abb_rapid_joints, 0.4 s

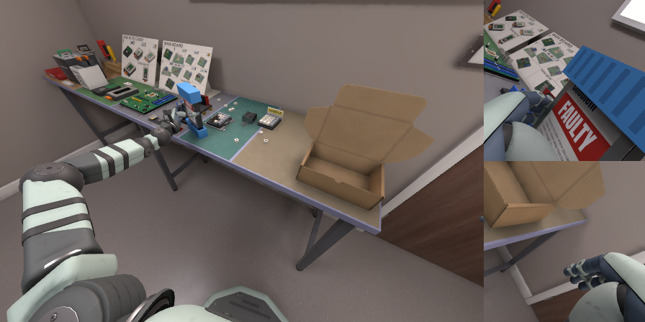R joints 170 -1 -65 120 -49 -26 -29, 367 -424 941, 0 0 -100, 100 0 0, 81, tips 13 -10 103, 18 89 104, 3 90 105, -11 90 102. L joints 106 64 54 79 -18 16 10, 702 413 922, 81 -59 1, -59 -81 -1, 81, tips 12 11 102, 17 -98 98, 3 -97 101, -12 -97 98. Torso joints 526. Base. Head 16 45. Camera 132 24 1261, 68 20 -71, 28 -96 0
T_ROB_R: MoveAbsJ [169.9,-1.2,-65.2,119.7,-48.6,-26.4,-28.7], vmax, fine, tool0;
T_ROB_R: g_MoveTo 80.6;
T_ROB_R: Set_thumb [12.5,-10.3,103.3];
T_ROB_R: Set_index [17.8,89.0,104.3];
T_ROB_R: Set_middle [3.3,89.6,105.3];
T_ROB_R: Set_ring [-10.6,89.9,102.2];
T_ROB_L: MoveAbsJ [105.7,64.2,54.2,79.5,-18.2,15.8,10.2], vmax, fine, tool0;
T_ROB_L: g_MoveTo 80.6;
T_ROB_L: Set_thumb [12.2,11.3,102.0];
T_ROB_L: Set_index [17.0,-97.8,97.5];
T_ROB_L: Set_middle [2.7,-97.1,101.4];
T_ROB_L: Set_ring [-11.5,-97.1,98.2];
Set_torso [525.6];
Set_base [0.0,0.0,0.0];
Set_head [16.2,45.1];

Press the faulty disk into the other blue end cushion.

T_ROB_R: MoveAbsJ [170.0,-1.2,-65.2,119.7,-48.6,-26.4,-28.8], vmax, fine, tool0;
T_ROB_L: MoveAbsJ [103.8,63.7,53.4,78.9,-21.1,16.1,9.6], vmax, fine, tool0;
T_ROB_L: Set_thumb [13.1,-33.8,100.9];
T_ROB_L: Set_index [18.1,-74.7,103.5];
T_ROB_L: Set_middle [4.7,-74.1,103.4];
T_ROB_L: Set_ring [-10.5,-79.8,102.8];
